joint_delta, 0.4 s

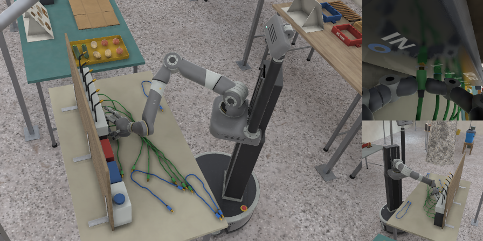R joints 19 77 58 108 60 -98 -3, 749 170 859, 87 -22 -43, 29 -48 83, 8, tips 0 -18 157, 30 102 174, 0 13 159, -30 104 172. Torso joints 741. Base. Camera 231 1498 2454, 5 -68 -73, -98 -17 9

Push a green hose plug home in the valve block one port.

R489507502475496511485492t500518490i500505497m500471481r500491504
